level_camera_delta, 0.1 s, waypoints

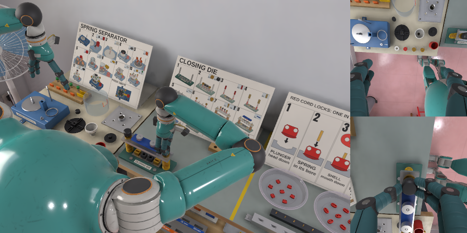R -11 857 714, 0 100 0, -39 0 -92, 19, tips 0 -19 145, 12 18 146, -12 17 146. L -416 666 852, 0 100 0, 87 0 -49, 126, tips 0 75 145, 12 -74 147, -12 -74 147. Base. Camera 1794, 2 70 71, 100 -3 0

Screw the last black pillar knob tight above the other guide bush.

R500500500500560500486t500527486i500479491m500478491 L500500500502500500500 B500499500
